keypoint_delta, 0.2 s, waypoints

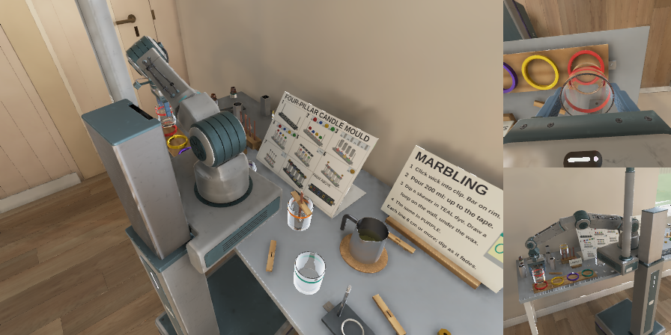R -418 663 1192, 1 100 0, -57 1 82, 79. Base. Camera 784, -2 65 76, 100 2 0

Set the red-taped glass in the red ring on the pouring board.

R502504500494500506501499496 B500500500
